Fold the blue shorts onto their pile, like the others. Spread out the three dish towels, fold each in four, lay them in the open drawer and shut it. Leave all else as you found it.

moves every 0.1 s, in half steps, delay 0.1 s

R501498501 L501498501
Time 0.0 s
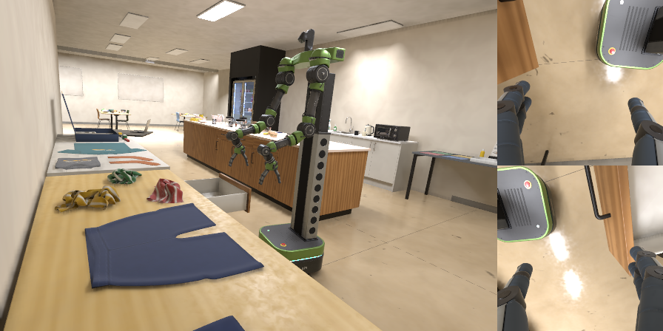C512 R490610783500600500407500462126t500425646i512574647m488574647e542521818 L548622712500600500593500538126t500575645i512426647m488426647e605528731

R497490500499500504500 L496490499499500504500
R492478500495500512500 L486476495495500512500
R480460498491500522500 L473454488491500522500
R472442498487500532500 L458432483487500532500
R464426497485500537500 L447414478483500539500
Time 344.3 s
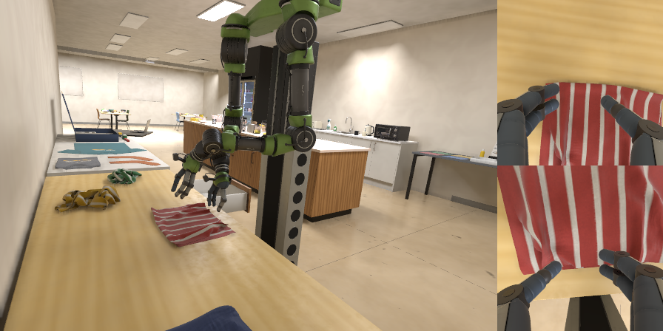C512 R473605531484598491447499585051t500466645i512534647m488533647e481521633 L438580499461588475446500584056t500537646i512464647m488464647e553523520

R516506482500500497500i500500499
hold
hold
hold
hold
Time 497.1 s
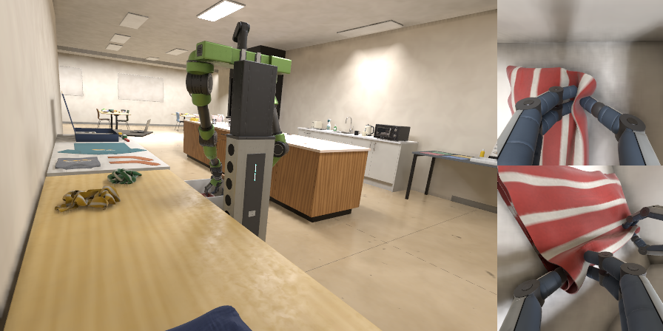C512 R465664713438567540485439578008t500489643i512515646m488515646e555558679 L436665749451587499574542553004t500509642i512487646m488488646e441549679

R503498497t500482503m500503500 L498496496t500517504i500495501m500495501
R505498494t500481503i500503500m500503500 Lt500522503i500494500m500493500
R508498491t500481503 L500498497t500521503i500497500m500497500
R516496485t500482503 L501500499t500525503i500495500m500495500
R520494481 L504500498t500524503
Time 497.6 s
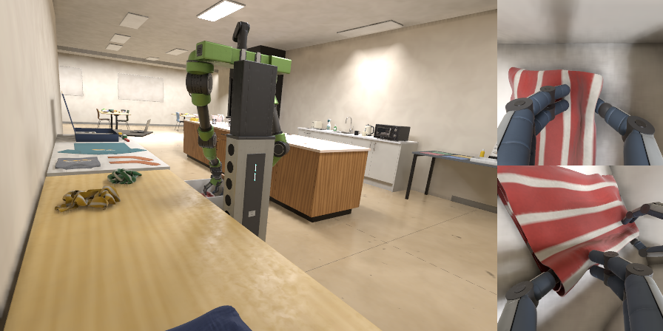C512 R465663712438567540485439578024t500479644i512520647m488520647e557557679 L436664749452587499574542553026t500520643i512477647m488477647e440551676

R526490478t500485503 L506502500t500527502i500495500m500495500
R527488476t500491502i500499500m500499500 L506502500t500526502i500496500m500496500
R526480475t500504499i500496499m500496499 L504504498t500526502i500496500m500496500
R529472472t500505499i500501500m500501500 L504506498t500525502
R535458464t500506498i500497499m500497499 L506506497t500526502
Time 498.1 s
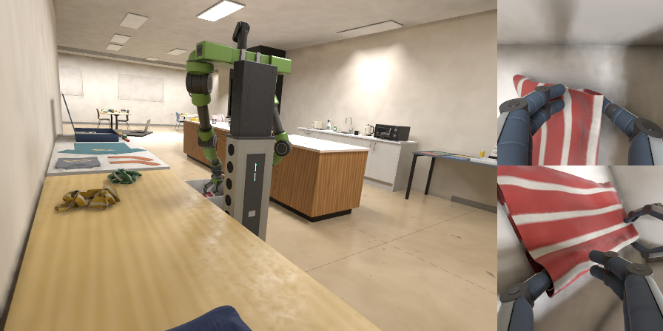C512 R467661709437567539484439578031t500472646i512520646m488520646e560556679 L437663750452588499574541553039t500527644i512471647m488471647e440552675

R544452461t500509497i500493498m500493498 L506506497t500527502
R554454462t500502500i500502500m500502500 L507506495t500528502
R501500496504496501500i500504501m500504501 L501496493501500501500t500529502 B500500500
Rt500497502 Lt500530502
hold
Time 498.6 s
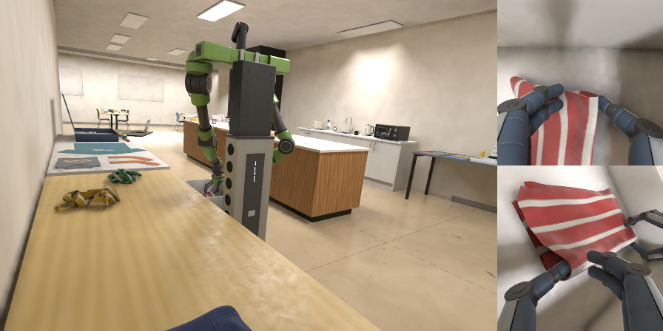C512 R468653704437570534483445582022t500479644i512519646m488519646e567552680 L438662752452588499574541553043t500530644i512470647m488470647e441551676

hold
R498516511 Lt500516501
L497510494t500514501
Lt500513501
Lt500512501
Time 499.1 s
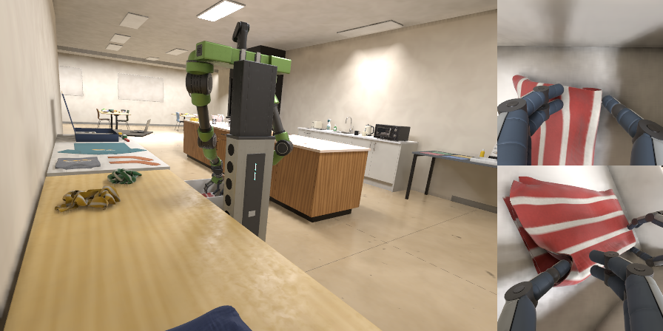C512 R466657707437569535483443581026t500478646i512521646m488521646e561555678 L438661751453588500575540553051t500538646i512470647m488470647e440552674

Lt500510501
Lt500509501
Lt500508501
Lt500507501
R506502497504502501500t500499500i500502500m500502500 L493506493t500505501
R507502495500500497500 L493500493t500504501
R508502491497496492500t500496500i500505500m500505500 L493492493t500500499i500501500m500501500
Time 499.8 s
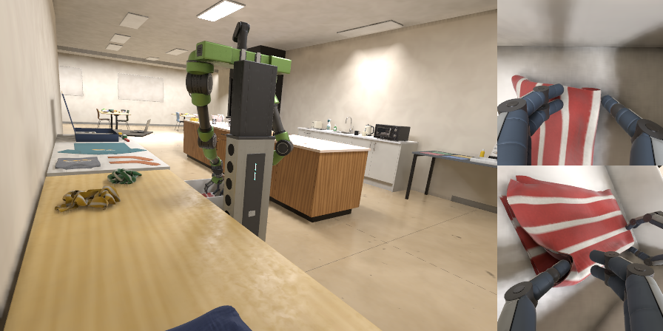C512 R466657707437569535483443580028t500477646i512522646m488522647e561555679 L438661751453588500575540553050t500538646i512470647m488470647e440552674

R511500488494494483500 L493480493t500492498i500505499m500505499
R512496484491490478500t500496500i500504500m500504500 L494468495499498501500t500484497i500510498m500511498
R513488480489490474500t500497500 L496454496501500499500t500481496i500513497m500514497
R512480481489492471500i500502500m500502500 L494446495503500494500t500501501i500495501m500495501
R511470483490492469500 L491438495505502488500
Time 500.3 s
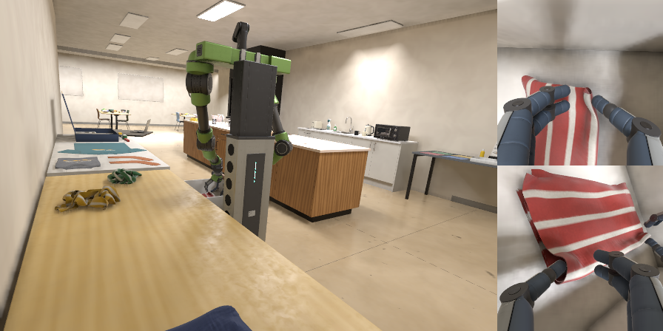C512 R468656705446580527471452583038t500472646i512527646m488527647e560555678 L437655750453588500575540553026t500523643i512479645m488480645e439556667

R508460486493494472500 L487432493507502487500
R502446491499496477500 L481428491506502484500m500495500
R494432500506500484500 L474422490505500486500
R485418511517502494500 L464416489505500486500
R477406519526506502500 L458412486502500486500
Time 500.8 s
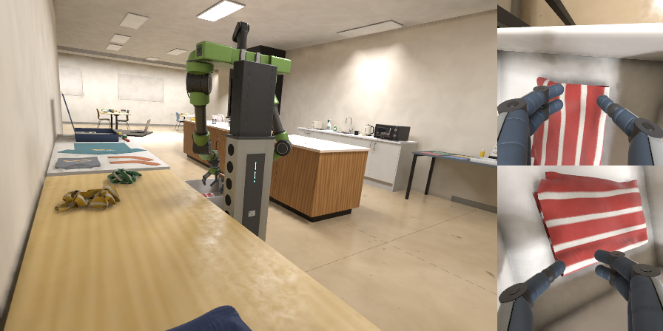C512 R469647703457587525463458583039t500472646i512527647m488527647e561555680 L434643749462592503579531554044t500531646i512470647m488470647e435560657

R470398524530506506500 L454412485502500486500
R469394525532508510500 L453410486502500486500
R467394527532508510500 L451410488501500487500
R467394527532508510500 L451410488501500487500
R467394527532506510500 L451410488501500487500
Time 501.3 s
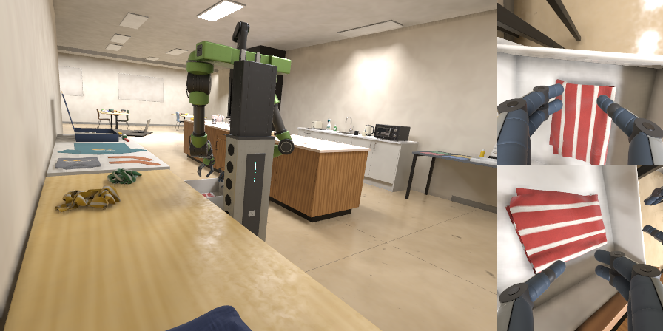C512 R463627709455578543468441574039t500472646i512527647m488527647e566554686 L425626747471596505581522554045t500531646i512470647m488469646e432562650

R470400524530506509500 L456416489501500487500
R474414520526506507500 L463428490501500490500
R481436515520506505500 L471446493500500492500
R489462509513504504500 L483468495
hold
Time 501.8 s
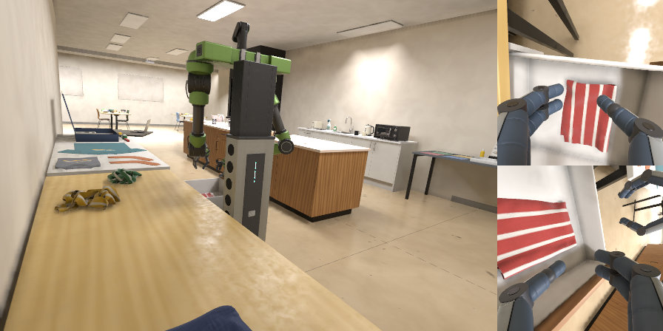C512 R458610714454568557474428564039t500472646i512527647m488528647e565554692 L418611746478597505583515554045t500531646i512470647m488469646e430562648

L497494497
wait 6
R500500497
hold
hold
R492490512496502504500 L491492495506506500500
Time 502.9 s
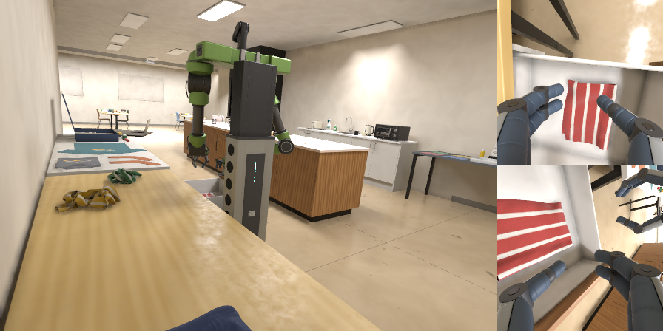C512 R458609714454566559475426563039t500472646i512527647m488527647e565554693 L417610746479598505583515554045t500531646i512470647m488469646e429562649

R483482530488506510500 L481484491513510501500
R471468555480512519500 L465472487520518502500
R461460575473516524500 L453464484526522502500m500501500
R454452588469518528500 L445458483530526503500
R450450596467518530500 L441454481533528503500t500499500i500501500
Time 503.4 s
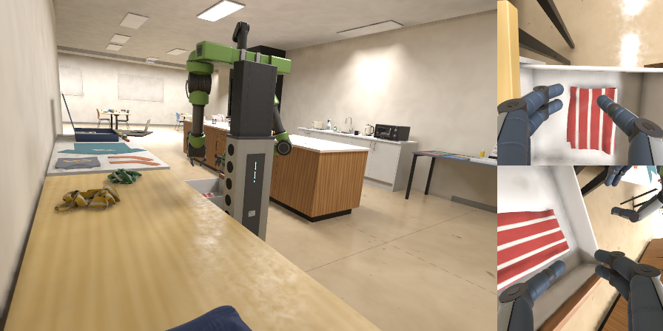C512 R452603724450568553488434574039t500472646i512527647m488527647e560556680 L411605744480596520588509546044t500531646i512470647m488470646e429563643

R450448598466518531500 L440454483533528503500
R451448601466520531500 L440454483533528503500
R451448601466520531500 L440454483533528503500m500501500
R452448600466520531500 L440454483533528503500
R452448600466520531500 L438456481533528503500
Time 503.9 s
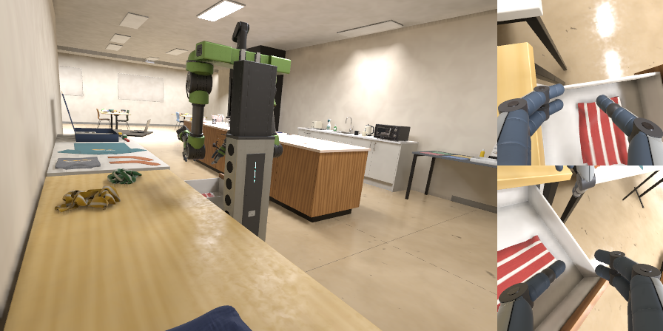C512 R443595742443569545508450586039t500472646i512527647m488527647e543560676 L400597742484589542595502531043t500531646i512471647m488470646e429564638

R452450597466520531500 L438454481534528504500t500499500i500501500
R452450597466520531500 L440454483534528504500m500501500
R452450597467518530500 L438456484533528503500
R453450598466518528500 L438456484531528504500
R453450595466518528500 L441458484531528504500
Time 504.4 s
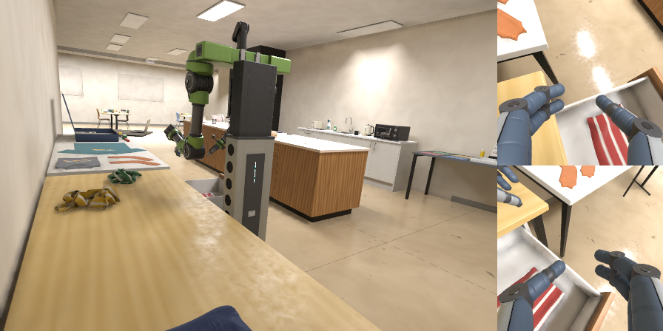C512 R433585761434565537528475593039t500472646i512527647m488528647e527564688 L388588740493577563599499512041t500530646i512471647m488471646e427564636

R460456582470518527500 L448462485527524503500
R469464564477514522500 L460468488523520502500
R482478540 L476480491
R492488520493504507500 L488488495
hold
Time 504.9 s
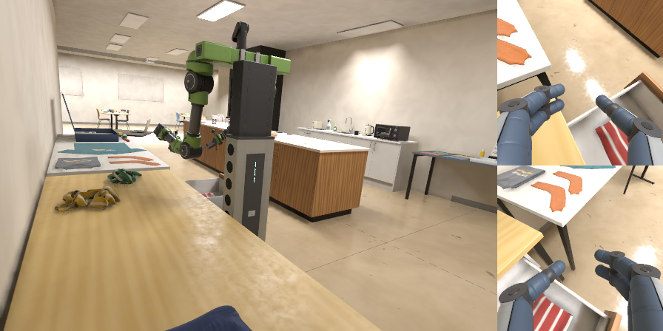C512 R426578775428561533539496592039t500472646i512527647m488528647e518564701 L379582738502566575600500498041t500530646i512471647m488471646e423563639

hold
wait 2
B500500502
B500501507
R500498497 B499503515
R500498497 B499504524
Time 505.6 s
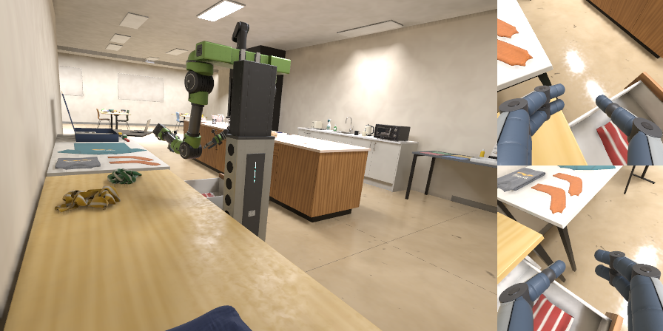C512 R425578775427561532538497592039t500472646i512527647m488528647e516563702 L378581737501566575600500499041t500530646i512471647m488471646e422563637

B499505533
B498506541
L500500497 B498508549
B498509555
B498510562
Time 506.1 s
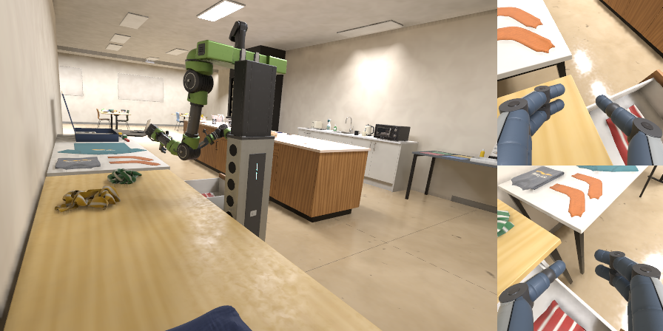C512 R408578764424561523527497596039t500472646i512527647m488528647e508563703 L366581720492566575599500511041t500530646i512471647m488471646e422563628

B497511567
B496512573
B496512577
B496513581
B496513584
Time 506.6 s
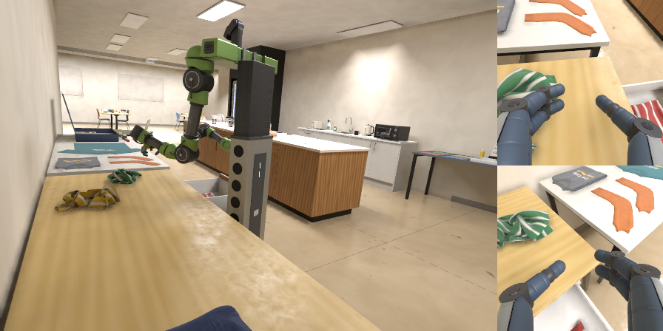C512 R374578732421561501499497600039t500472646i512527647m488528647e485563699 L346581678472566570593500537041t500530646i512471647m488471646e426563602

B496514586
B496513587
B496514588
B496514587
B496514586
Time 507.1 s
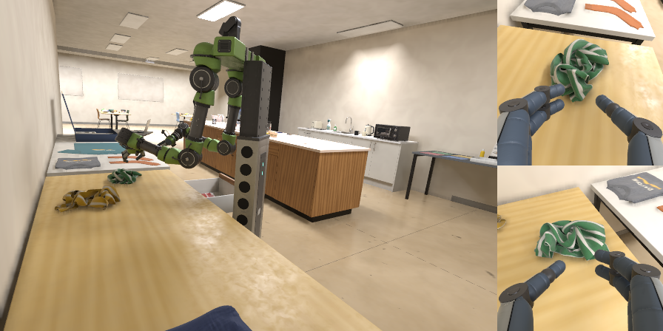C512 R351578691423561479472497596039t500472646i512527647m488528647e468563692 L338582632454566559579500562041t500530646i512471647m488471646e435563583

B496513583
B496512580
B496512576
B497511572
B497510566
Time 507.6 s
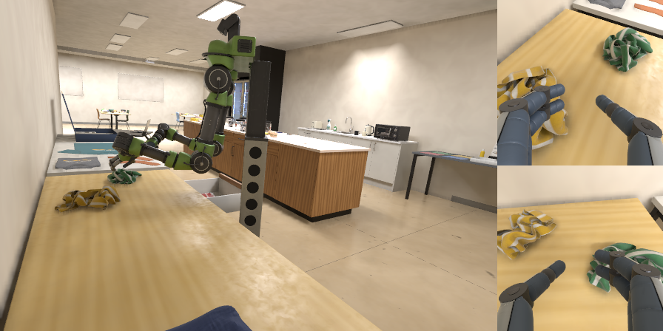C512 R339578642433561458445497583039t500472646i512527647m488528647e451563678 L345582582439566543557500582041t500530646i512471647m488471646e451563564

B497509560
B498509553
B498508546
B499506539
B499505531
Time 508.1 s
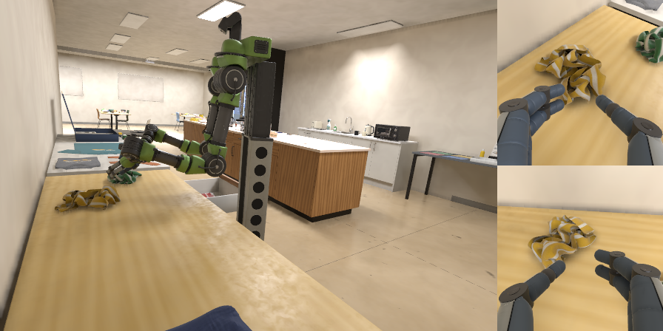C512 R341578605444561444428497569039t500472646i512527647m488527647e441563663 L359582547430566529538500593041t500530646i512471647m488471646e468563552

B499503522
B499502513
hold
hold
hold
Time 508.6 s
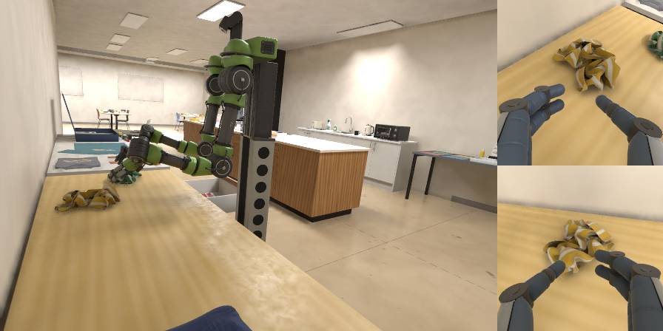C512 R342578595447561441424497565039t500472646i512527647m488528647e440563660 L364581539429566524532500595041t500530646i512471647m488471646e471563551

hold
hold
hold
B504501505
B514502516
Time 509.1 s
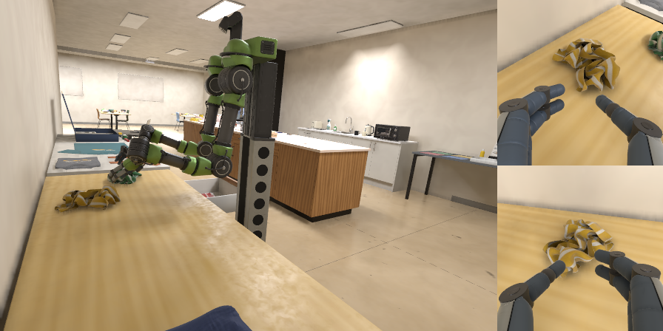C512 R342578596447561441424497565039t500472646i512527647m488528647e440563661 L364581539429566524532500595041t500530646i512471647m488471646e471563551

B528505532
B540507546
B548510554
B550510557
B547510554
